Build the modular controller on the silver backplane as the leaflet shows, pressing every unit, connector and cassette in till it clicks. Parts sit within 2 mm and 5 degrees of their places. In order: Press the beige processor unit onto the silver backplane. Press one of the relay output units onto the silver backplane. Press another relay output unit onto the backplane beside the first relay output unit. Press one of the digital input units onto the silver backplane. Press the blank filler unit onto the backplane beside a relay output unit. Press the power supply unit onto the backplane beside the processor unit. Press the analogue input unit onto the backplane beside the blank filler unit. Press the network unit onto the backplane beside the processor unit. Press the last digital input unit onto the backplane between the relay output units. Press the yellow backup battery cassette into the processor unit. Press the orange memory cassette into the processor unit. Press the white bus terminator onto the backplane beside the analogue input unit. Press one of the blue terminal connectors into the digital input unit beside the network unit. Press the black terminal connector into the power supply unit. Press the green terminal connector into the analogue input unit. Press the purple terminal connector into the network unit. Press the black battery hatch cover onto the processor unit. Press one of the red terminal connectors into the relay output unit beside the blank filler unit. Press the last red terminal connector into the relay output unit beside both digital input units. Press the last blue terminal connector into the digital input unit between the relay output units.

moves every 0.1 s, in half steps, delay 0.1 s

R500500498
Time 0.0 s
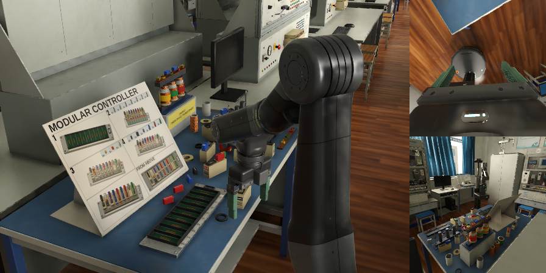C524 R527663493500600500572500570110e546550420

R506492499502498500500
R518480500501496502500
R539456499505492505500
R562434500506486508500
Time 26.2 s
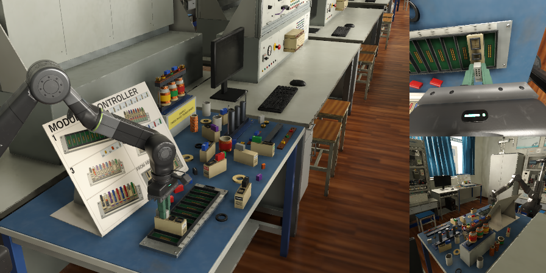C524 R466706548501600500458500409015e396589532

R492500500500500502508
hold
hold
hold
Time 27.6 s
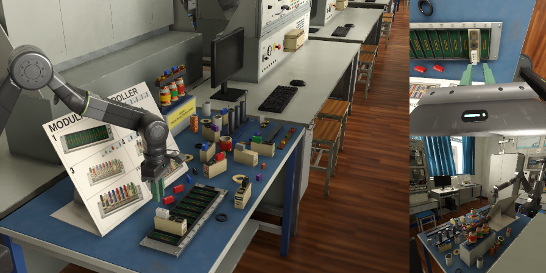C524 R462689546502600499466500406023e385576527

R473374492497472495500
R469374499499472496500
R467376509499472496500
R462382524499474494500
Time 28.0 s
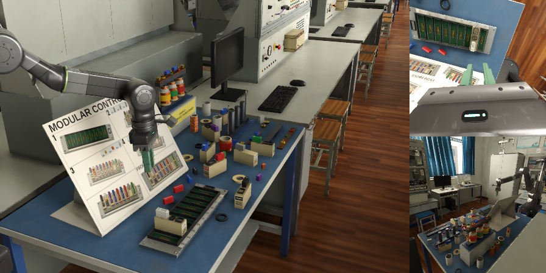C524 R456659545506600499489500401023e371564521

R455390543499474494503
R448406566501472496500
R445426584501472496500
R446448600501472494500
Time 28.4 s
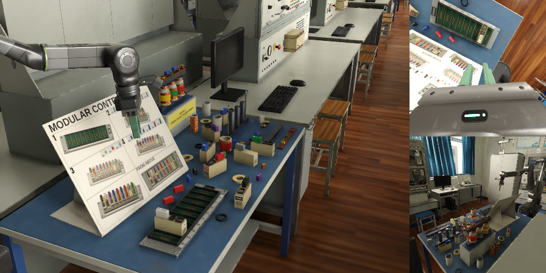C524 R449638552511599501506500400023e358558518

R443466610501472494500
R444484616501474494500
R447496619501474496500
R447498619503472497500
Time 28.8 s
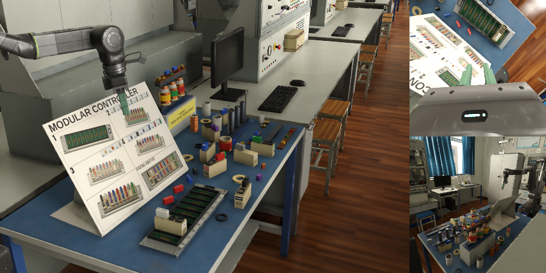C524 R436628577515599504529500404026e351557524

R448500617503472495500
R448500617505472495500
R447498619505472495500
R448498617505472495500
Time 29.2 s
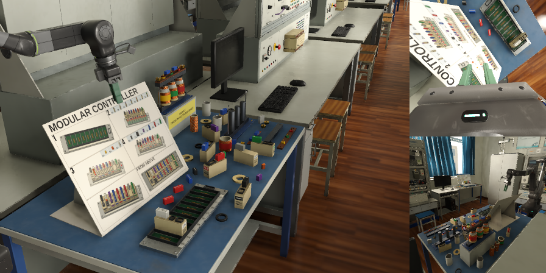C524 R425628603517598509548500412026e349560534

R448500617505472495500
R448500617505472495500
R447500619505474497500
R447504619505474497500
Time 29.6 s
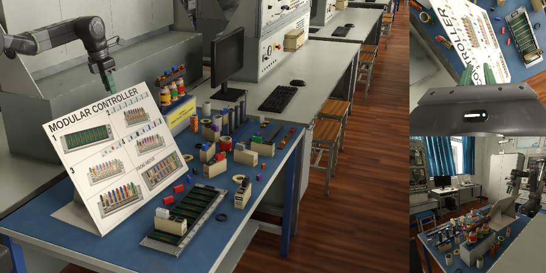C524 R415628629518597515565500424026e348566547

R450510618505472497500
R453524614505472495500
R457540611507472496500
R463560604507472497500
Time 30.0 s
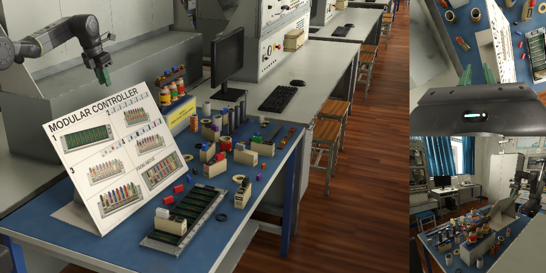C524 R405629651517597520578500437026e346577563

R472576594507472497503
R481594580507472497500
R491604566507472497500
R500614551507472497500
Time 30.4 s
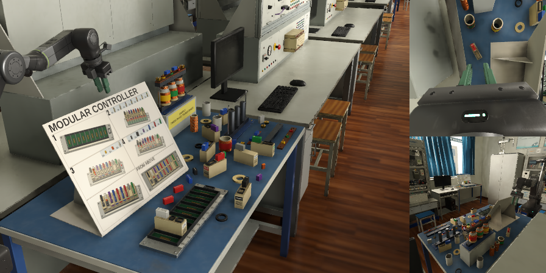C524 R398647675513595528590500457026e346593577

R505620540507472497500
R509622531506474499500
R510622527506474499500
R511618523506474499500
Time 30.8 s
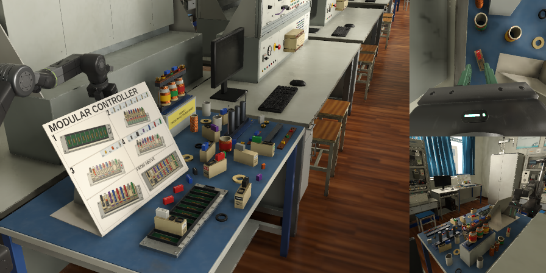C524 R398672686508594533597500476029e349605584

R510608521506476499500
R507576514506482499500
R502544509504490499500
R500518502
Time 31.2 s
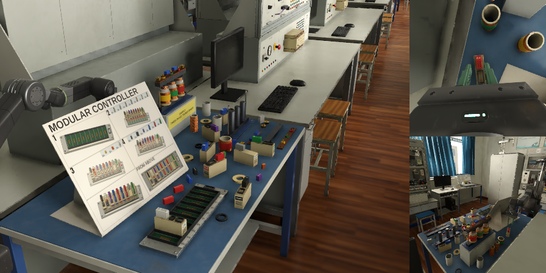C524 R400693690503593537600500491029e353618589

R500510500502498500500
hold
hold
R499498498
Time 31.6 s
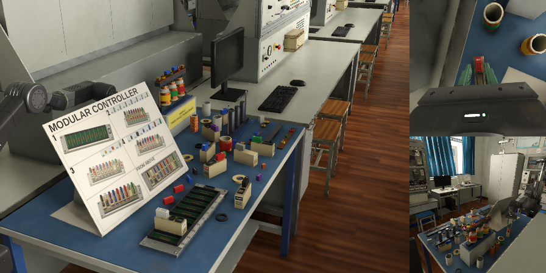C524 R400698691502592539600500495029e354620590

hold
hold
hold
hold
hold
R501498496
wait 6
R500506498
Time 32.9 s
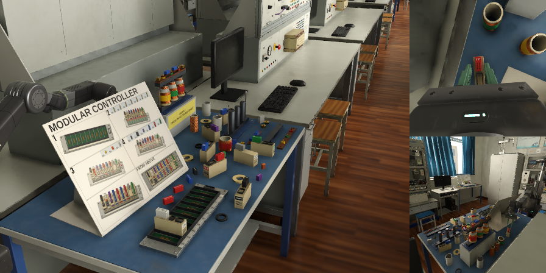C524 R400698691502592539600500495029e354620590

R501514496
R501522496
R501524496
R500526498
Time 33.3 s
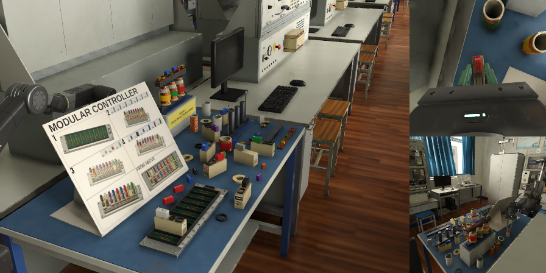C524 R401701691502592539600500495029e354621590

R499526498
R499524498
R499518498
R500510498
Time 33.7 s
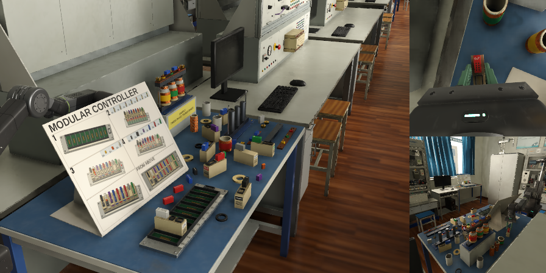C524 R401707691502592539600500495029e355624591

hold
hold
R499498498500502500471
hold
hold
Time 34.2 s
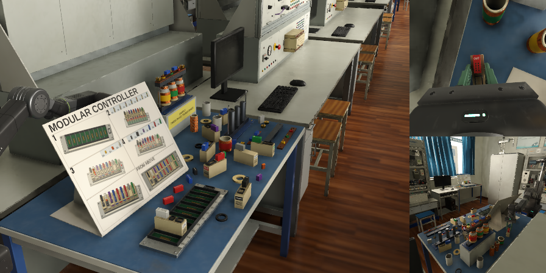C524 R401708691502592539600500495029e355625591

hold
hold
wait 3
R500482498
R500460498
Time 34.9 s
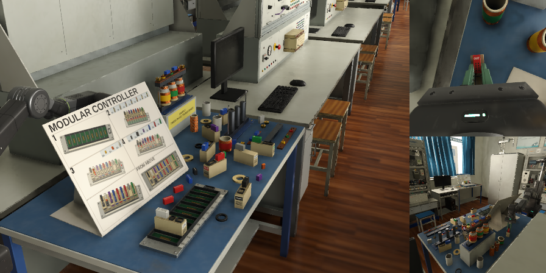C524 R401708691502592539600500494015e355625591

R499424498
R499396496
R498378491
R496376483498504500500
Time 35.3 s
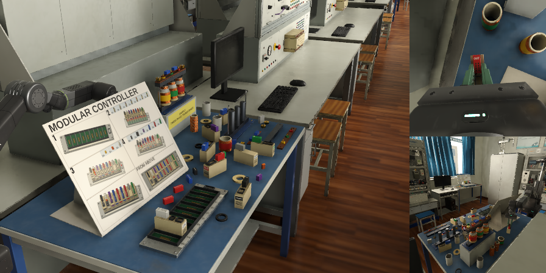C524 R401694691502592539600500494015e354618589

R488382464498508500500
R479392442500510500500
R474402420500512500500
R470412409500512500500
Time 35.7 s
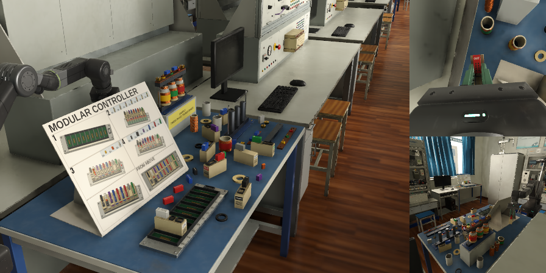C524 R398670684504592539599500489015e350600581

R469418406500512500500
R469418406498512500500
R469418404498512500500
R469420404500510500500
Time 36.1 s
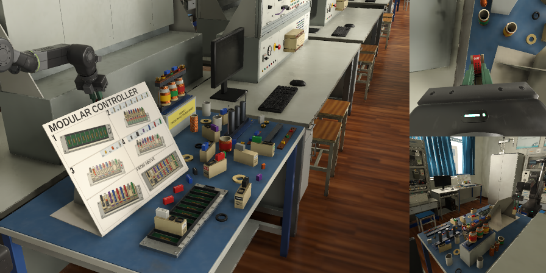C524 R392651664508592539598500480015e343576562

R471418405500510502500
R469418404498512501500
R469420406498512500500
R469420406500512500500
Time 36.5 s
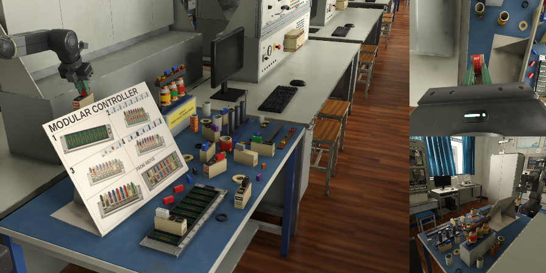C524 R385634644511592538596500472015e336561542

R469418406500512500500
R469418406498512500500
R472422409498512500500
R474430418500510502500
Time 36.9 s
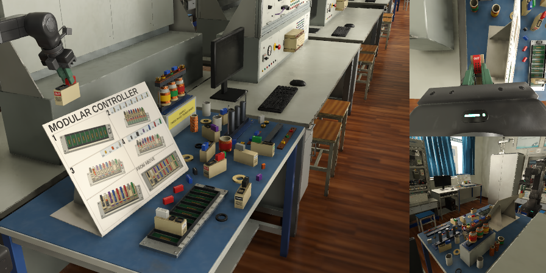C524 R379619627514592537594500465015e328552521

R480446438500506502500
R486464462498504500500
R493484484
R499494496
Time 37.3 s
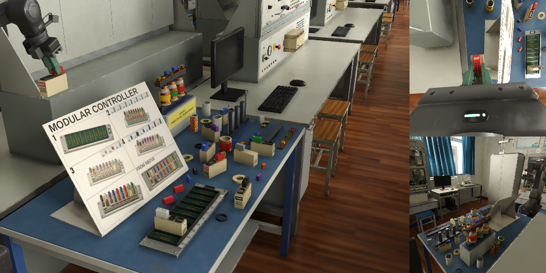C524 R374606611516592536591500459015e324549507

hold
hold
hold
hold
B500499501
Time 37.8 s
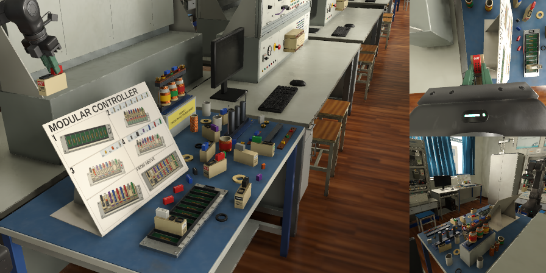C524 R374605610517592535591500458015e324549507

B499495502
B497490504
B495485507
B494481510
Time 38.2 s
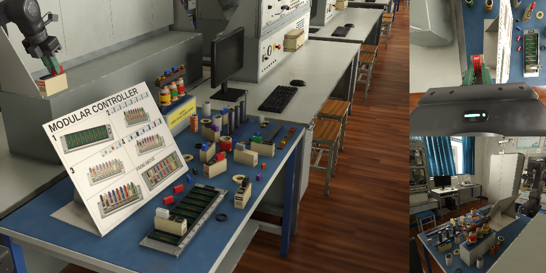C524 R375605609516592535591499459015e325549505

B493476513
B491471515
B490466517
B488461519
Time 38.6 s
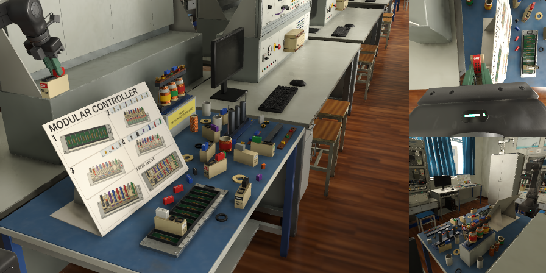C524 R378605604515592536593499463015e332549499

B487457521
B486453523
B486449525
B485446527
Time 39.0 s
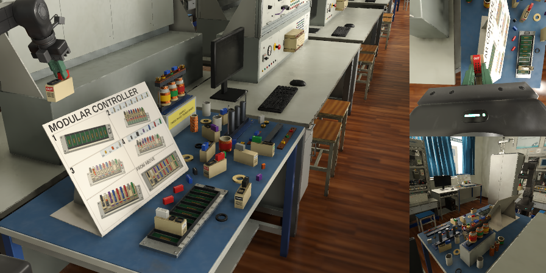C524 R385605595513592537595499469015e345549488

B484443529
B483440530
B482436531
B481434532
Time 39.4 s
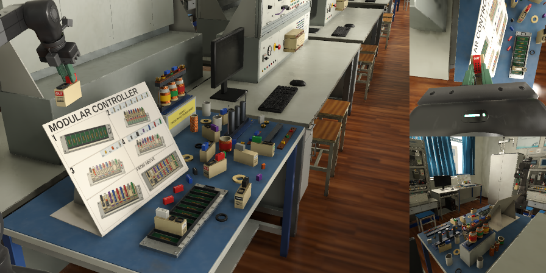C524 R393605586510592538597499476015e364549474

B481432534
B481431535
B480429535
B480428536
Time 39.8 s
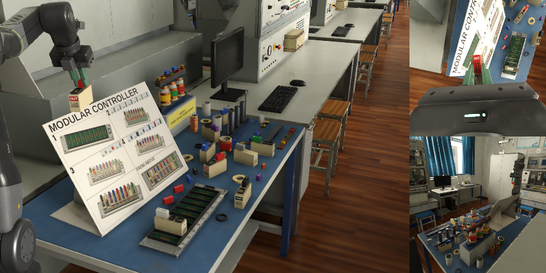C524 R408605573505592538599499487015e387549460

B480427536
B480427536
B479427536
B480427536
